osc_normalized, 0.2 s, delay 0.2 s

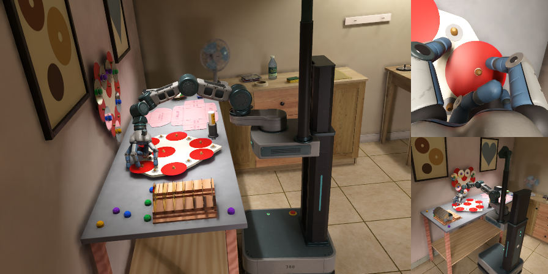R 698 250 31, -3 54 -84, 95 -25 -19, 130, tips 0 -75 158, 28 0 158, 0 74 157, 24 0 98. Base. Camera 240 1659 793, 9 -91 -41, -99 -6 -9

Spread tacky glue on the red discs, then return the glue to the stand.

[0.013, -0.009, 0.049, 0.000, 0.000, 0.000, -0.63, 0.000, 0.000, 0.000, 0.000, 0.000, 0.000, 0.000, 0.000, 0.000, 0.000, 0.000, 0.000, 0.000, 0.000, 0.000]
